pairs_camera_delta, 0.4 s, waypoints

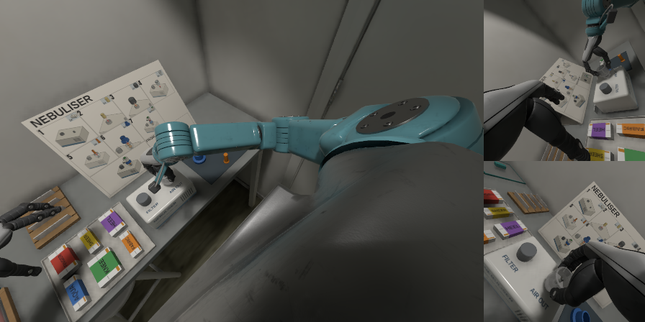R -231 42 549, 1 56 83, -87 -41 28, 35, tips 15 22 124, 24 72 125, 6 72 125. L -405 160 375, 1 26 97, -3 97 -26, 96, tips 15 12 123, 21 -106 124, 4 -106 125. Base. Camera 596, 0 -57 -82

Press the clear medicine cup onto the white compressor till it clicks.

R: position x=+0 y=+10 z=+14 grip=-17 thumb thumb_x=+4 thumb_y=+41 thumb_z=-16 index index_x=-2 index_y=-21 index_z=-6 middle middle_x=+0 middle_y=-18 middle_z=-7 | L: position x=+0 y=+0 z=+0
